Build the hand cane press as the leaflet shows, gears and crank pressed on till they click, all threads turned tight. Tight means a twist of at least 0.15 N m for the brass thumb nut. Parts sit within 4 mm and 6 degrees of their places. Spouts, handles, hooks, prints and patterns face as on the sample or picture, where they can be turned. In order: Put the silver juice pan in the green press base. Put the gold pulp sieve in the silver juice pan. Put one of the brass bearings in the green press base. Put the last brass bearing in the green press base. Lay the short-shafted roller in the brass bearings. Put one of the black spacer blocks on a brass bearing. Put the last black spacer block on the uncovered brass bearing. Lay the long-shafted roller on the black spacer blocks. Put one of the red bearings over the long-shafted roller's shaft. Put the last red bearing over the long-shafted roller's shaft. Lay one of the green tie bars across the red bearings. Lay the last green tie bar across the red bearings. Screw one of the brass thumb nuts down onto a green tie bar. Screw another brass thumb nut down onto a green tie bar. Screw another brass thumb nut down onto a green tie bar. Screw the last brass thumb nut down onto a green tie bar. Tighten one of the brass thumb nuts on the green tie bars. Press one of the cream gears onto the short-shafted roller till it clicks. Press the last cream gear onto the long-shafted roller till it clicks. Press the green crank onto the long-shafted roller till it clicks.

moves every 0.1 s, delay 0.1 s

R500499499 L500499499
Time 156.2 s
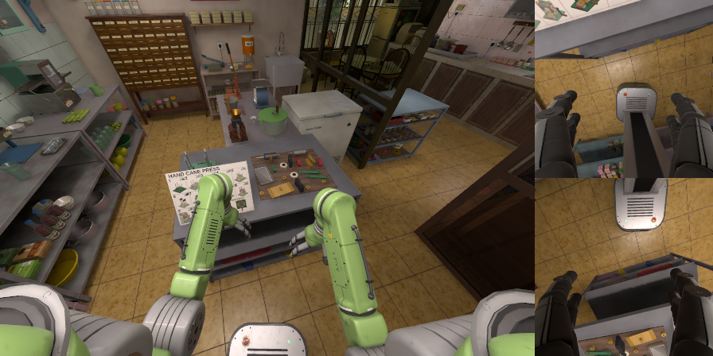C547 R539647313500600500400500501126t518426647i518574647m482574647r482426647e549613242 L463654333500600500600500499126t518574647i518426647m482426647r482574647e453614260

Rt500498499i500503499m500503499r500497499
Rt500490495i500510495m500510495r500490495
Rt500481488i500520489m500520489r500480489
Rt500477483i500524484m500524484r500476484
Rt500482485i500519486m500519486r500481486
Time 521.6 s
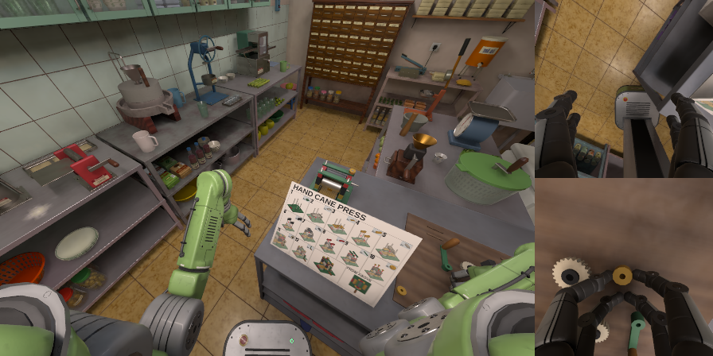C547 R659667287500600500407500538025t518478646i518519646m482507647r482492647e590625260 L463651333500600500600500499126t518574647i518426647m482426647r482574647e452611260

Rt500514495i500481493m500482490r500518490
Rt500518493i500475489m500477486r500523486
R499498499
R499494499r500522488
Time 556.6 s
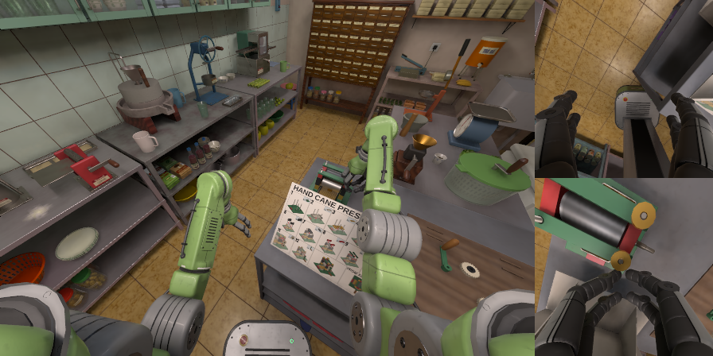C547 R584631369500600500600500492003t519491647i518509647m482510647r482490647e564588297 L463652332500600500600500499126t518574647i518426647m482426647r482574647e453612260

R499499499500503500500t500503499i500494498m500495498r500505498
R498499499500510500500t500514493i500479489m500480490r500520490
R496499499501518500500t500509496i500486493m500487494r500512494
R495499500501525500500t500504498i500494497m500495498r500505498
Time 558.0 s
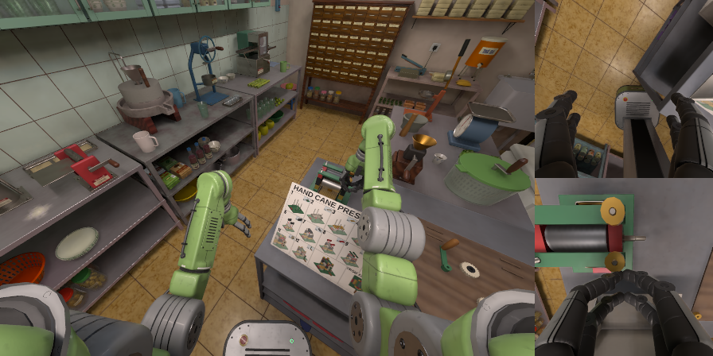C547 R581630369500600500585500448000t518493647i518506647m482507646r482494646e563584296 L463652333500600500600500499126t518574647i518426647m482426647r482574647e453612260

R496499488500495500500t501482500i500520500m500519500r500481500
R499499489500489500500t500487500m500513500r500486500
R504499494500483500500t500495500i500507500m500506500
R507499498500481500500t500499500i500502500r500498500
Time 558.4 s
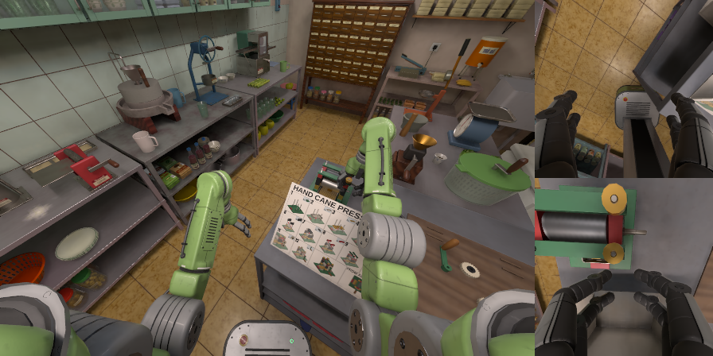C547 R581630366500600501590500455033t519475646i518524647m482524646r482476646e562586292 L463652332500600500600500499126t518574647i518426647m482426647r482574647e453612260

R508500501500482500500
R505500501500489500500t500501500r500501500
R501499500500496500500
Rt500501500
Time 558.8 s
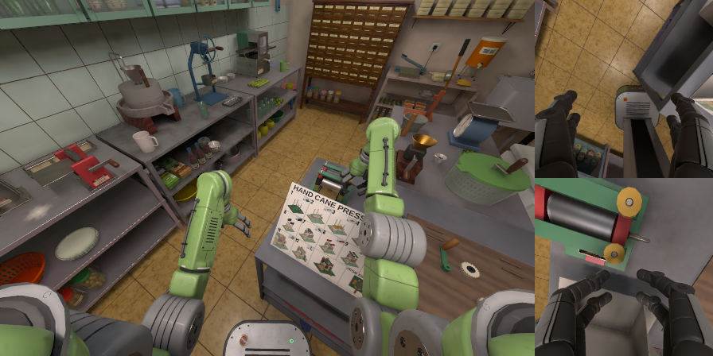C547 R584631366500600500598500478036t519474647i518526647m482526646r482474646e563587293 L463652332500600500600500499126t518574647i518426647m482426647r482574647e453612260

hold
Rt500503500i500497500m500498500r500502500
Rt500505500i500495500m500495500r500504500
Rt500505500r500504500
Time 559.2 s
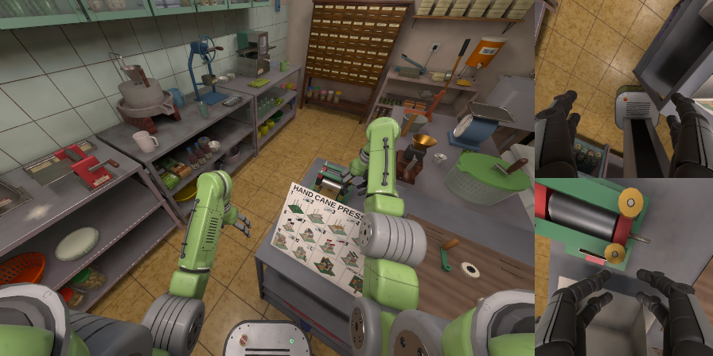C547 R584630366500600500598500479035t519475646i518526647m482526646r482475646e563587294 L463651332500600500600500499126t518574647i518426647m482426647r482574647e453612260

Rt500505500i500495500m500495500r500504500
Rt500505500i500495500m500495500r500504500
Rt500505500i500495500m500495500r500504500
Rt500505500i500495500m500495500r500504500
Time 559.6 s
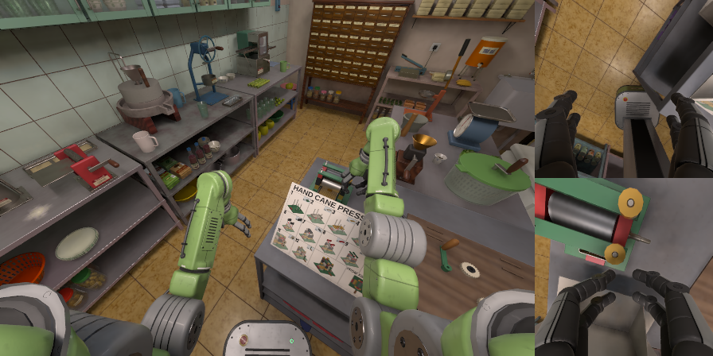C547 R584631366500600500598500478021t519482646i518519647m482519646r482480646e563587294 L463652332500600500600500499126t518574647i518426647m482426647r482574647e453612260

Rt500505500i500495500m500495500r500504500
Rt500505500i500495500m500495500r500504500
Rt500505500i500495500m500495500r500504500
Rt500505500i500495500m500495500r500504500
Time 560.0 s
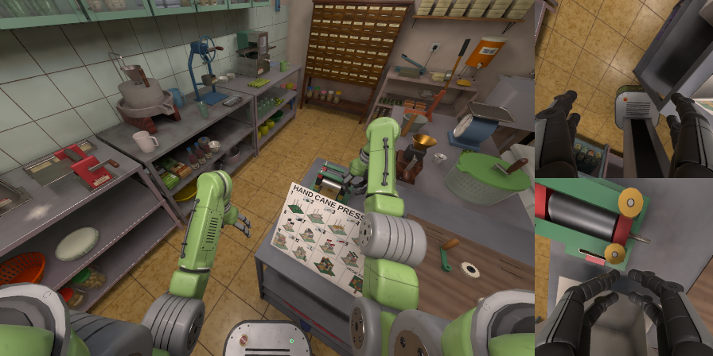C547 R584631366500600500598500478009t519489646i518513647m482513647r482485646e563587294 L463652332500600500600500499126t518574647i518426647m482426647r482574647e453612260

Rt500505500i500495500m500495500r500504500
Rt500504500i500495500m500495500r500504500
Ri500495500m500495500r500504500
R500499499500501500500r500504500
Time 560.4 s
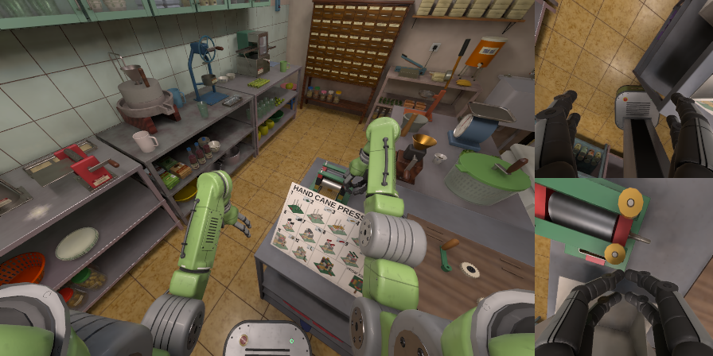C547 R584631366500600500598500478000t519494647i518508647m482508647r482489646e563587294 L463652332500600500600500499126t518574647i518426647m482426647r482574647e453612260

R498499499500510500500r500505500
R497499500500519500500r500503500
R496499500500523500500t500505498i500492497m500493497r500505498
R496499500500523500500
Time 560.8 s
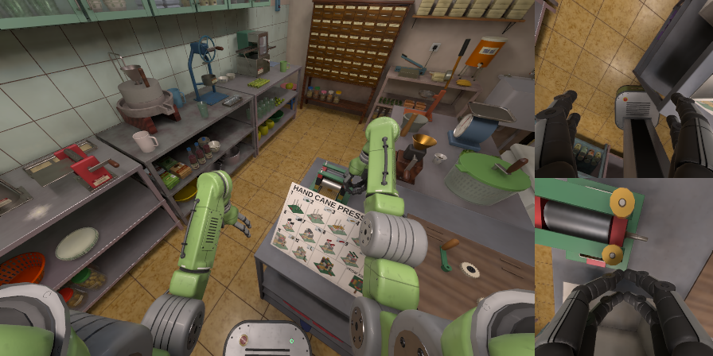C547 R583631366500600500594500465000t519494647i518507648m482506647r482492647e563585293 L463652332500600500600500499126t518574647i518426647m482426647r482574647e453612260

R497499500500514500500t500505498
R498500499500505500500
R499499499t500505498
R500499499
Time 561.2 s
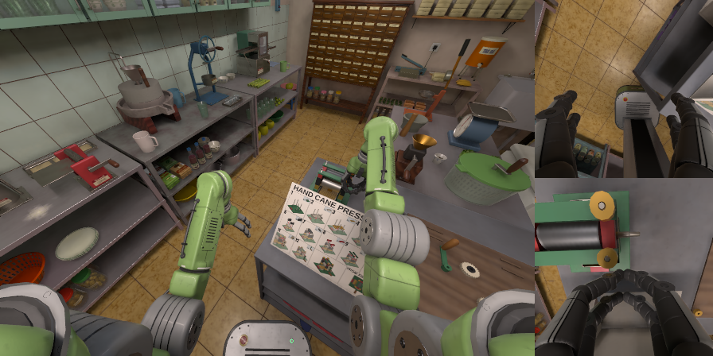C547 R582631367500600500584500445000t519494647i518506648m482505647r482492647e563584293 L463652332500600500600500499126t518574647i518426647m482426647r482574647e453612260

Ri500493497
Rt500504498m500495498
Ri500494497
hold
Rt500504498r500504498
Rt500497499i500501499m500502499r500498499
Rt500485500i500514500m500514500r500487500
Rt500478500i500522500m500522500r500481500
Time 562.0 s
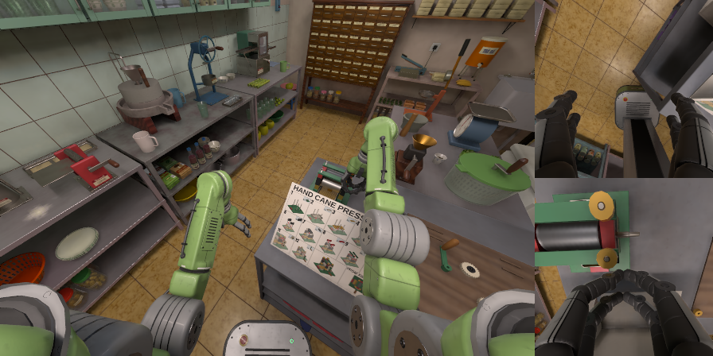C547 R582631367500600500584500445000t519493647i518507647m482505647r482492646e563584293 L463652332500600500600500499126t518574647i518426647m482426647r482574647e453612260

Rt500482500m500520500r500483500
Rm500512500r500490500
hold
hold
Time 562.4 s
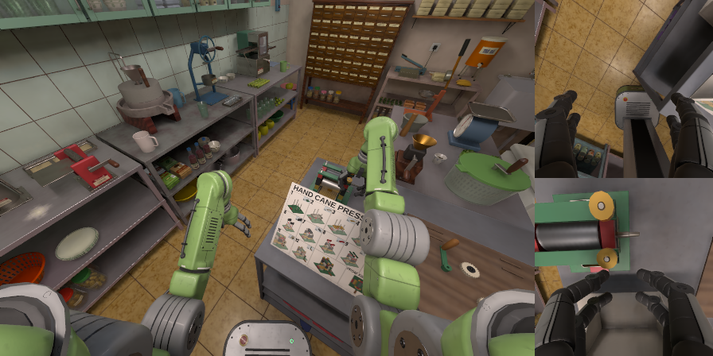C547 R582631367500600500584500445039t519472647i518527647m482526647r482473646e563584293 L463652332500600500600500499126t518574647i518426647m482426647r482574647e453612260

Rt500501500
R499497499i500499499
R499495499
R499492499
R500489498
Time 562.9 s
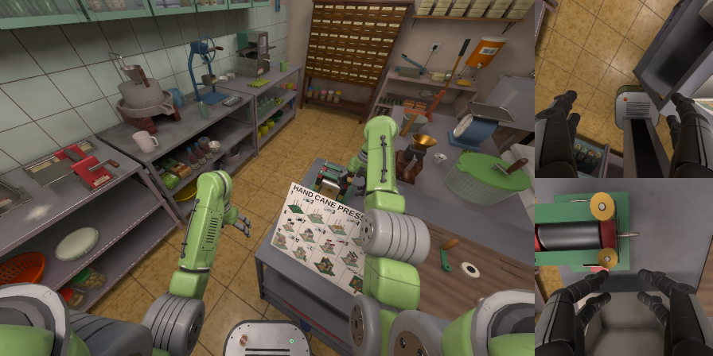C547 R582630367500600500584500445040t519472647i518527646m482528647r482472646e563583293 L463652332500600500600500499126t518574647i518426647m482426647r482574647e453612260

R500487498
R500487499
R499488499
R500491498
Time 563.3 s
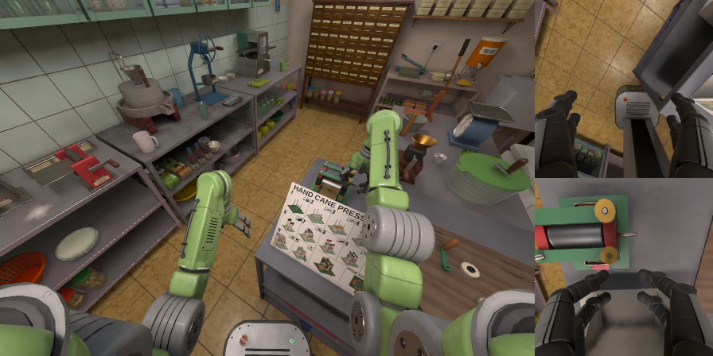C547 R582625367500600500584500445039t519472647i518527646m482528647r482472646e563580294 L463652332500600500600500499126t518574647i518426647m482426647r482574647e453612260

R502496496
R506501493500499500500
R512506488
R518511482500498500500
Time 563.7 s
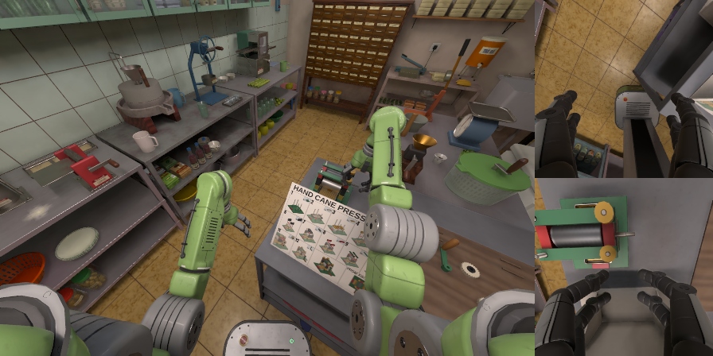C547 R583623365500600500584501446039t519472647i518527646m482528647r482472646e563579293 L463652332500600500600500499126t518574647i518426647m482426647r482574647e453612260

R526514476500497500500
R532516470500497500500
R536517464500496499500
R539518460500496499500
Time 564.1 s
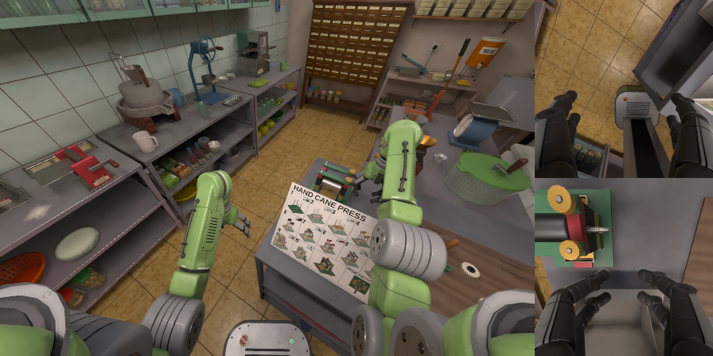C547 R594629356499600501586501449039t519472647i518527646m482528647r482472646e566584286 L463652332500600500600500499126t518574647i518426647m482426647r482574647e453612260

R540516458500497500500
R540514457500497500500
R539513456499497500500
R538511455499497500500
